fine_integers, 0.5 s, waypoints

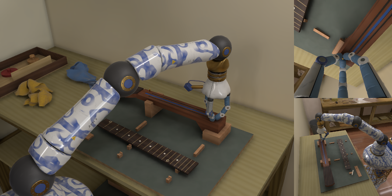R 625 -224 106, 0 0 -100, 100 5 0, 3, tips 0 -9 146, 8 4 146, -9 4 146. Base. Camera -242 -632 777, 66 53 -53, 60 -80 -5
62463,-22416,10649,-21598,-22742,-12,317,0,-947,14648,798,444,14619,-914,445,14588,0,0,0

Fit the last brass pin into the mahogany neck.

62464,-22399,11993,-21631,-22722,61,822,0,-1253,14637,1044,600,14614,-1061,522,14584,-20,-9,1
